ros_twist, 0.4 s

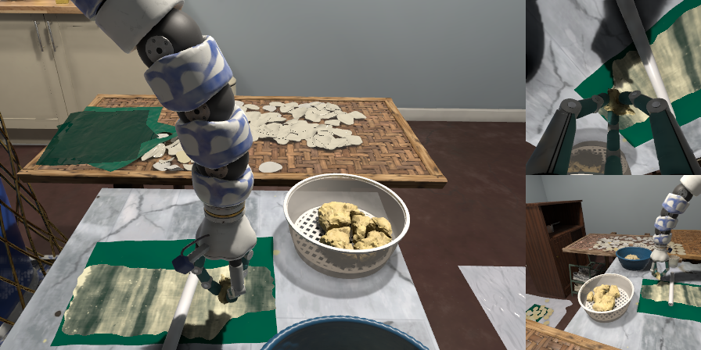R 698 -478 797, 0 0 -100, -42 91 0, 17, tips 0 -15 147, 16 9 147, -15 9 147. Camera 759 -978 1308, -1 86 -51, 100 2 1

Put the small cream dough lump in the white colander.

twist: {linear: {x: 0.099, y: 0.100, z: 0.085}, angular: {x: 0.00, y: -0.04, z: 0.00}}
gripper: {position: 0.014}
thumb: {thumb_x: 0.000, thumb_y: 0.000, thumb_z: 0.000}
index: {index_x: 0.000, index_y: 0.000, index_z: 0.000}
middle: {middle_x: 0.000, middle_y: 0.000, middle_z: 0.000}
